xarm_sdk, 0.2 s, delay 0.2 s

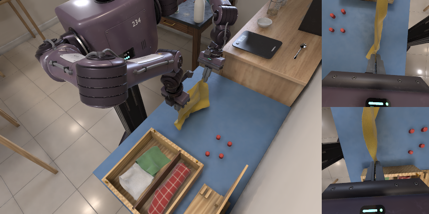R 288 53 206, -1 9 -100, 100 10 -1, 2. L 269 264 205, 3 -42 -91, -100 -9 1, 2. Base. Camera 651 -292 901, -48 34 -80, 69 72 -10
right.set_servo_cartesian([288.2, 53.3, 205.5, -179.7, -5.2, 95.5])
right.set_gripper_position(14)
left.set_servo_cartesian([269.2, 264.0, 205.1, 179.5, -24.7, -84.3])
left.set_gripper_position(14)
base.move(0.0, 0.0, 0.0)

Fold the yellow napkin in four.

right.set_servo_cartesian([311.3, 55.3, 138.3, -174.8, -7.3, 95.0])
right.set_gripper_position(0)
left.set_servo_cartesian([292.4, 265.1, 137.5, 174.5, -20.9, -82.5])
left.set_gripper_position(0)
base.move(0.0, 0.1, 0.0)
